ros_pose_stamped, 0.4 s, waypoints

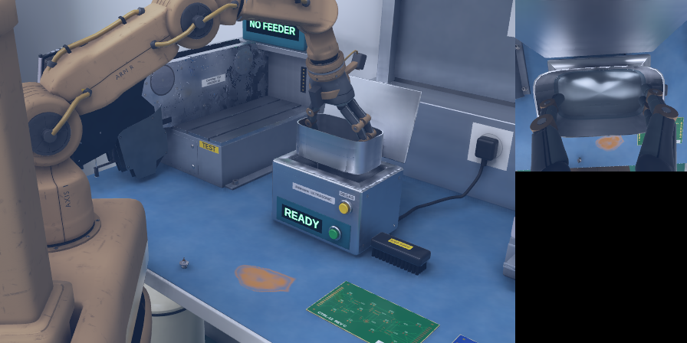R 318 -419 1057, 23 -25 -94, -72 -70 1, 101, tips 0 -57 122, 10 58 123, -10 58 123. Camera -677 -239 1436, 91 -4 -41, -4 -100 0
pose: {position: {x: 0.3178, y: -0.4188, z: 1.0568}, orientation: {x: 0.908, y: -0.381, z: 0.158, w: 0.072}}
gripper: {position: 0.1008}
thumb: {thumb_x: 0.0000, thumb_y: -0.0570, thumb_z: 0.1217}
index: {index_x: 0.0097, index_y: 0.0582, index_z: 0.1232}
middle: {middle_x: -0.0097, middle_y: 0.0583, middle_z: 0.1234}

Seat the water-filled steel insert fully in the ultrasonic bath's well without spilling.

pose: {position: {x: 0.3179, y: -0.4192, z: 1.0340}, orientation: {x: 0.908, y: -0.381, z: 0.158, w: 0.073}}
gripper: {position: 0.1059}
thumb: {thumb_x: 0.0000, thumb_y: -0.0830, thumb_z: 0.1071}
index: {index_x: 0.0097, index_y: 0.0828, index_z: 0.1102}
middle: {middle_x: -0.0097, middle_y: 0.0829, middle_z: 0.1102}
